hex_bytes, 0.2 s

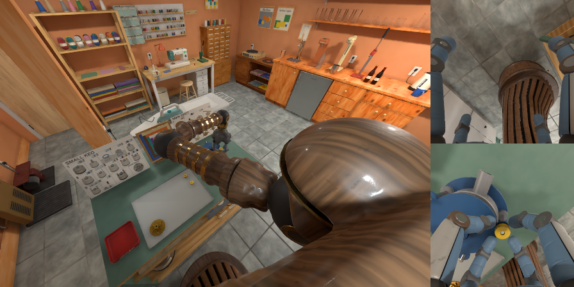R 43 783 708, 0 100 0, 54 0 -84, 38, tips 0 -29 179, 29 0 178, -1 29 179, -28 0 179. L -464 925 -399, 0 100 0, -76 0 65, 195, tips 0 110 179, 110 0 179, 0 -110 179, -110 0 179. Base. Head -36 46. Camera 1792, 0 72 70, 100 0 0

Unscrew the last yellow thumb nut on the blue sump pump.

8008077FF803802C9CCE5800800800800800800800800800800800800800800800800800800000800800800800800800800800800800800800800800800800800
